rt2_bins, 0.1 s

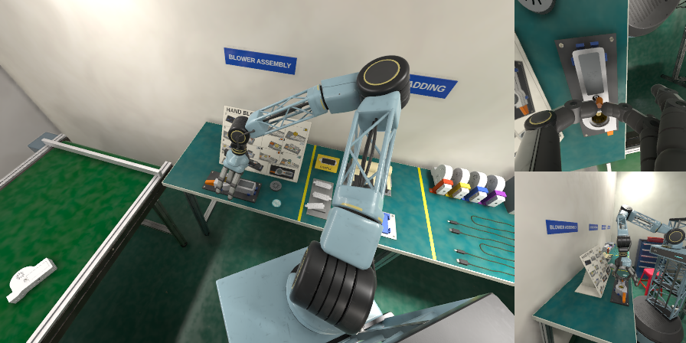R 616 67 895, -3 16 -99, -68 72 14, 5, tips 0 -16 158, 30 95 176, 0 12 160, -30 95 176. Camera 11 178 1715, 59 -21 -78, -33 -94 0

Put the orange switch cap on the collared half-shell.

0 129 129 126 133 130 128 255 128 128 128 128 128 128 128 128 128 128 128 128
